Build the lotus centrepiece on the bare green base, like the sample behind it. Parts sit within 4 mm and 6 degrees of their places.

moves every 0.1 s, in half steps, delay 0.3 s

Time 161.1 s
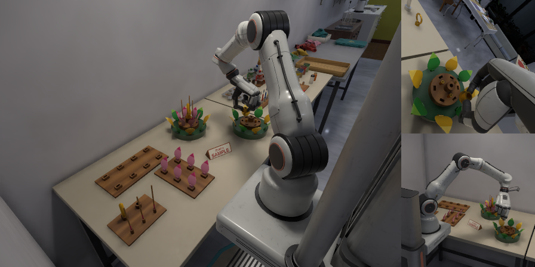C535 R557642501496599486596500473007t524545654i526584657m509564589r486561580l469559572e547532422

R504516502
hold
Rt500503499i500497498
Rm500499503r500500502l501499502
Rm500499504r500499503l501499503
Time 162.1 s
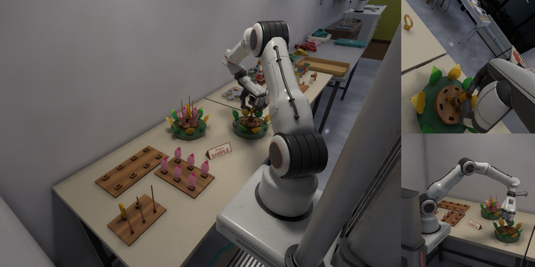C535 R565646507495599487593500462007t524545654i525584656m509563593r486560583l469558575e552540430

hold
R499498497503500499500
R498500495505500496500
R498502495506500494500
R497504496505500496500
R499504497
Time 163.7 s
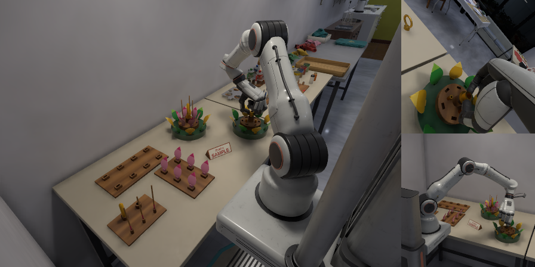C535 R565651506498600490593498462007t524545654i525584656m509563594r486559584l469558576e550540430

hold
hold
Rt500503499i500497499m500500501r500500501
Rt500501500i500499500
Rt500499500i500501500m500500499r500500499
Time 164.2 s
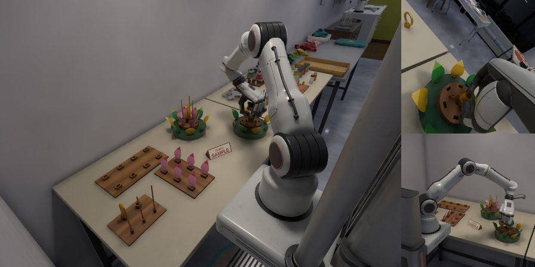C535 R565653506498600490593498462007t524545654i525584656m509563594r486559584l469558576e550541430

Rm500500499r500500499
Rt500498500i500502500
Rt500498500i500502500
Rt500495500i499505499m500500501r500500501
Rt500495500i499508500m500499506r500499503l501498503
Rm500499508l501497504
Rt500499500m500500508r500499503l501497504
Rm500500506r500500503l500500502
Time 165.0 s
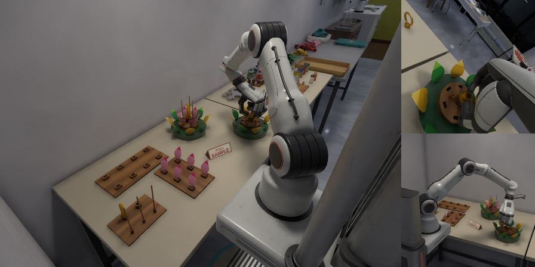C535 R565653506498600490593498462015t524540655i525591656m509562595r486559585l470557576e550541430

Rr500500503l501500503
Rr500500503
Rr500500503l501500503
Rr500500503
Rl500501502
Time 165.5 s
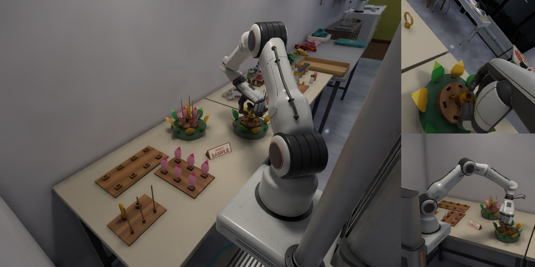C535 R565653506498600490593498462018t524539655i524595656m509562605r486558589l470555581e550541430

Rr500499502
hold
Rm500500501
R501496498
R501488498
R502476496
R502464496
R500456496
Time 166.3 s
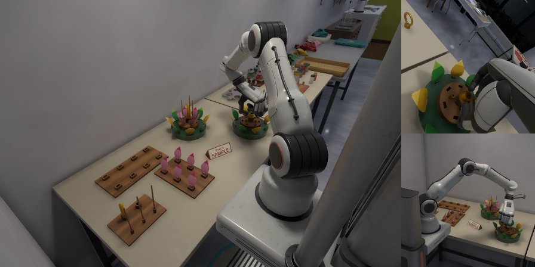C535 R565652506498600490593498462018t524539655i524595656m509561606r486557594l470555585e550540430

R499450497
R499444497
R501452498
R501462498
R499480497
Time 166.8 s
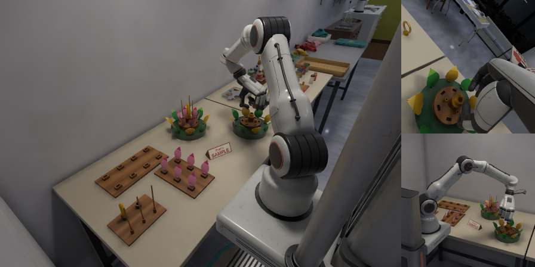C535 R565642506498600491593498463018t524539655i524595656m509561606r486557594l470555585e551537427

hold
R501498498
hold
hold
hold
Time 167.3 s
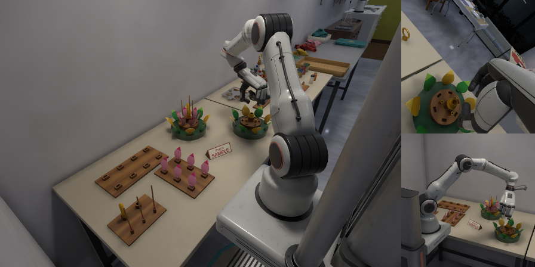C535 R565635506498600490593498462018t524539655i524595656m509561606r486557594l470555585e551535425

Ri500501501
Rt500493509i499510511m499501507
Rt500476520i498527521m498513541
Rt499458521i504544519m498551566
Rt498455511i509541508m498583560
Rt498469501i508520501m502575531
Ri506508499
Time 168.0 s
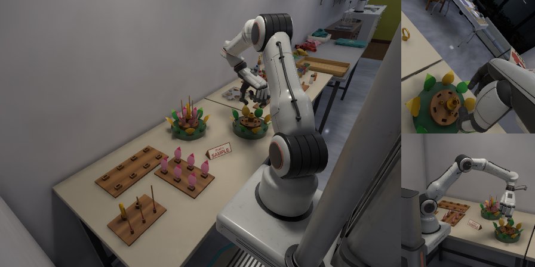C535 R565635506498600490593498463044t524524670i523615674m507565631r486557594l470555585e551535425

Rt499495499i503504500m502513500
Ri502503499
hold
hold
R492498489500496500500t500504502i501498500m500496500
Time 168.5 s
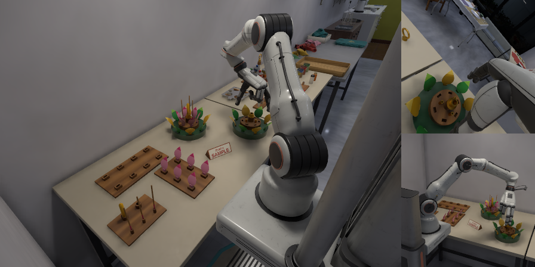C535 R565635506498600490593498463136t521484675i533646678m509648678r486557594l470555585e551535425

R484500483499492502500t500510502i501493500m500490500
R480500478498490504500t500512501i500492499m500489499
R481500476497488505500t500512501m500489500
R475500471497484505500i500494499m500488500
R468502467497482505500t500504499i500490500m500487500
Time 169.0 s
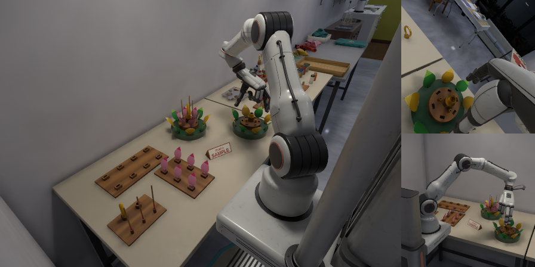C535 R562636504497599489594499467125t521492677i534636679m509640678r486557594l470555585e550532423

R463502463496480507500t500502498i500488500m500488500
R462502460496478507500t500507499i500489500m500488500
R461502459494478506500t500510500i500489500m500488500
R459502458494478508500t500511500i500488500m500488500
R457502457494476508500t500511500i500488500m500488500
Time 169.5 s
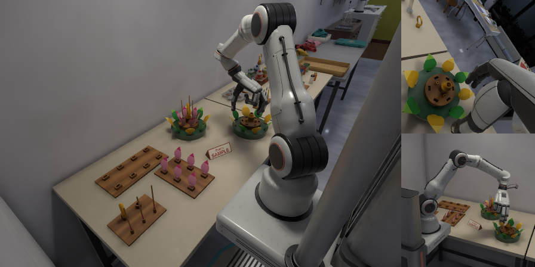C535 R554637496494599486598503482101t521501677i533624678m509624678r486557594l470555585e549527417

R455502456494476508500t500510500i500488500m500488500
R455504456493476505500t500510500i500488500m500488500
R456504459493476505500t500510500i500488500m500488500
R456504459492476507500t500510500i500488500m500488500
R458502460492476507500t500511500i500487500m500488500
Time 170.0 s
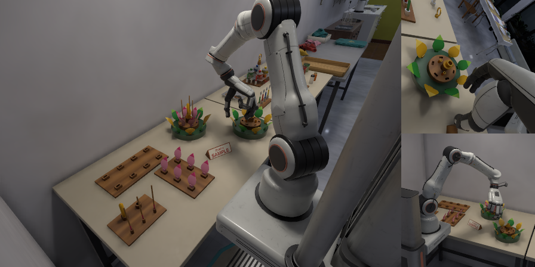C535 R542638484492597479600509504066t521518677i533606678m509605678r486557594l470555585e547522408

R457504457491476504500t500511500i500494500m500495500
R457504457491476504500t500512500i500495500m500496500
R456504459493476505500t500512500
R456504459492476507500t500502499i500497499
R454504458491476504500t500504499i500496499m500496499r500500498l500500498
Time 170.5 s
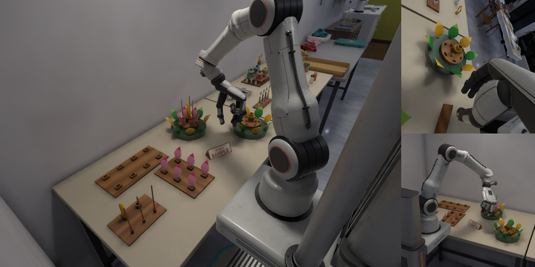C535 R530639473494595470596514526034t521534677i533589678m509589678r486557594l470555585e544518401

R454504458489476503500t500504500i500499500m500499500r499500500l500500501
R454504458489474503500t500504500l501500500
R456504459491476504500t500506499i500499500m500499499r500500498l500501498
R456504459492476503500t499500500i500501500m500501500r500500501l501500500
R455504456490476502500t500501500l500500501
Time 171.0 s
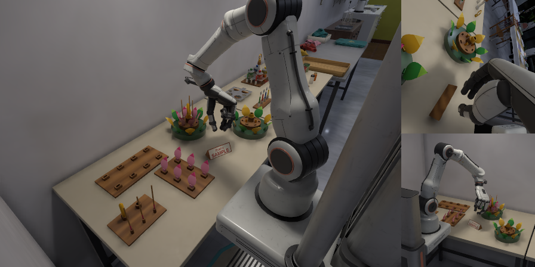C535 R518641461499592461586520546021t522543677i534586678m509586678r486557593l470555584e541517395

R454504458490476502500r500500502
R456504459490478502500
R458504460490478502500
R459506462490478502500
R461506463493480501500
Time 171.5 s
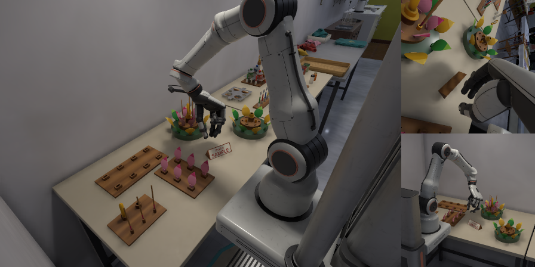C535 R506642449508589455573525563020t521545676i534587678m509587678r486557594l470556585e538516391

R462506464493482501500
R466506466493482501500
R470508471493482501500
R478510477494488499500
R485510485496492500500
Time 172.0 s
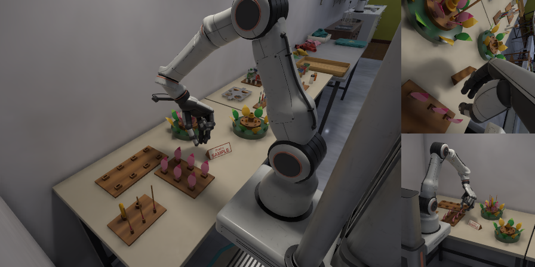C535 R496644439518585451560530574020t521546676i534587678m509587678r486557594l470556585e533517389

R489512490
R495512493499496502500
R499508497
hold
hold
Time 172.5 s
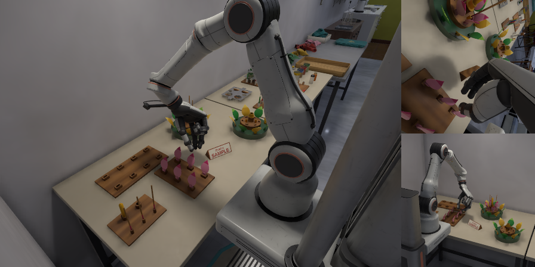C535 R491647434524583449553532578020t522546676i534587678m509587678r486557594l470556585e528519389

hold
R501498498
R501500498
R498512495
R495526488
R491536484498500499500
R489540483t500502500i500497500m500498500
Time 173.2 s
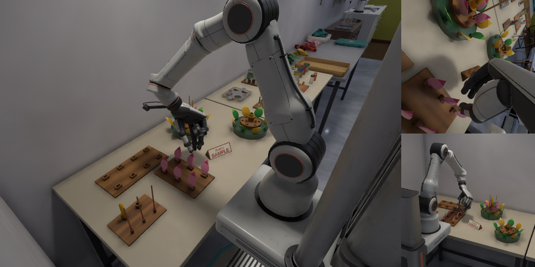C535 R490648434524583450552533579020t522546676i534587678m509587678r486557594l470556585e528519389

R491536486t500504500i500495500m500496500
R495526488i500495500m500495500
R499512493501500503500t500504500i500495500m500495500
R502504496t500503500i500495500m500495500
Rt500503500i500495500m500495500
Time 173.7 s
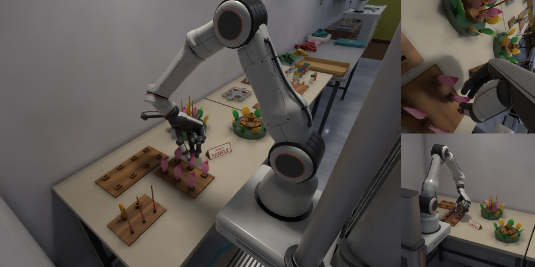C535 R488657430525582449553533578016t522547676i534585678m509585678r486557594l470556585e522522391

Rt500503500i500494500m500495500
Rt499504500i500494500m500495500
Ri500496500m500496500
Rt499500500i500498499m501500500
Rt501505498i499497498m500499498r500500498l500500498
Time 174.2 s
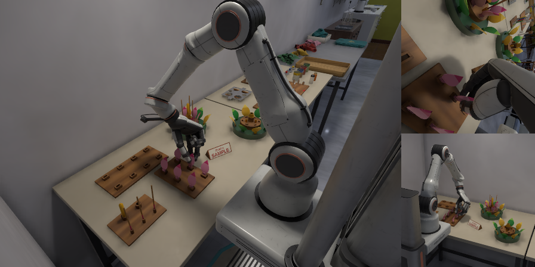C535 R487659430524583449552533579004t522552676i534577678m509577678r486557594l470556585e522523391

Rt501510497i498495498m500497498r500500496l501500496
Rt502512496i498494498m499495498r500500496
Rr500500496l501501496
Rt502511497i499493498m500495498r500500496l501501496
Rr500500496
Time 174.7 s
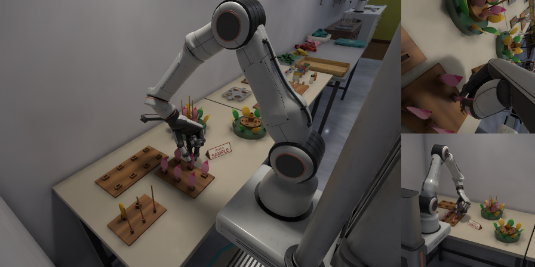C535 R487659430524583449552533579000t521554676i534575678m509575677r486557592l470556583e522523391

Rr500501496l501501497
R504498500r500501496l500501497
hold
Rr499501496l500501497
hold
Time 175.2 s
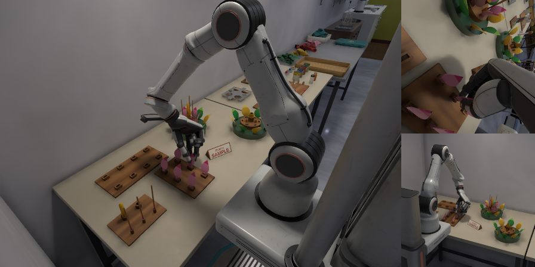C535 R487659430524583449552533579000t522554676i534574678m509574677r486557585l470557577e522523391

R501492498
R501478498r500502498l500501498
R502460501
R502444501
R508434511500510500500r499502499
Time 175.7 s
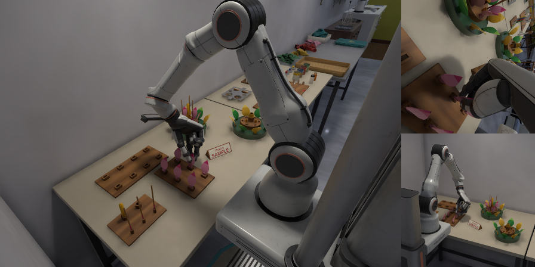C535 R488658430524583449552533579000t522555676i534574678m509574678r486558581l469558574e522522391

R519428528500526500500
R531436548498542499500
R541456564498554499500
R548476573499562497500
R549490574499566497500
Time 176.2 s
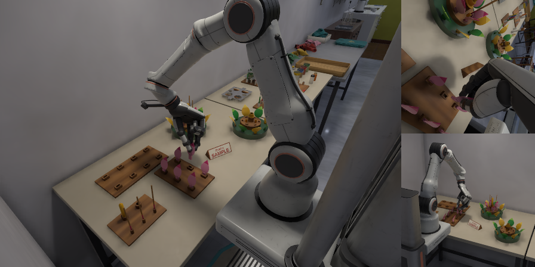C535 R489643432519583448559533574000t522555676i534574678m509574678r485561579l469559572e529518388

R548496573499566497500
R549498569499566497500
R551500566501566498500
R553500562501566498500
R552500557500566500500
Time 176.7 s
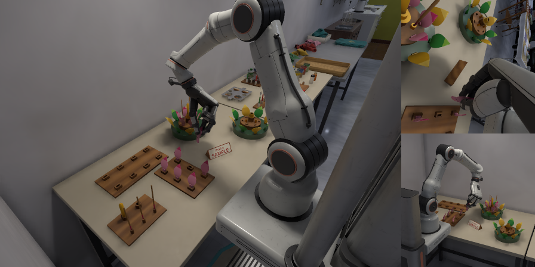C535 R499637451488583445590533530000t522555676i534574678m509574678r485561579l469559572e534521400

R552498555500566500500
R554498551499566497500
R554498544499566497500
R555500541500566500500
R556498536500566500500
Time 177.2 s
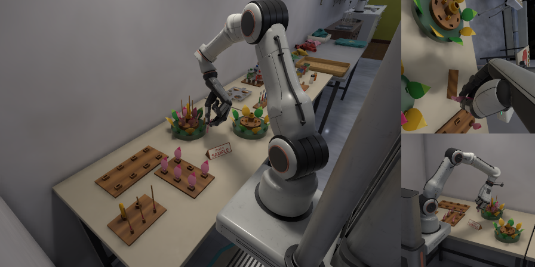C535 R512637471456583465588532466000t522555676i534574678m509574678r485561579l469559572e544526414

R557498533500566500500
R558498526500566500500
R559498520500568500500
R561496517500568500500t503512496i498493497
R562498515500568500500
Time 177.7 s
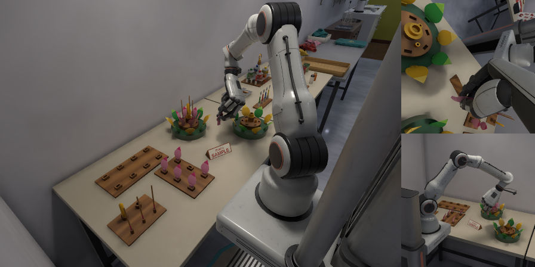C535 R524637482445583493556530423000t522555676i534574678m509574678r485561579l469559572e554527417

R561498514500568500500
R560500511500568500500
R559500513500566500500
R553504510500562500500
R549512510500556500500
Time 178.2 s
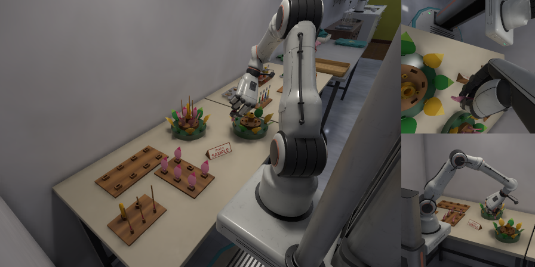C535 R543637490454583530491530405000t522555676i534574678m509575678r485561579l469559572e567522411

R535520507500540500500
R518528505500522500500
R504526500
R501512498
R499500497
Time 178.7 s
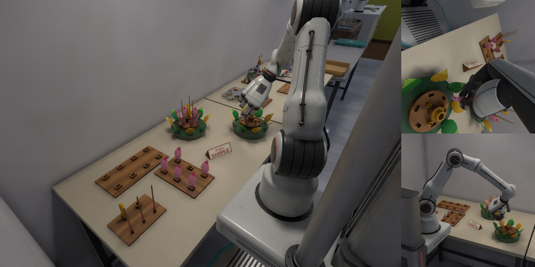C535 R556640495472584547449528419000t522555676i534574678m509575678r485561579l469559572e571520407

hold
hold
hold
hold
R498498499
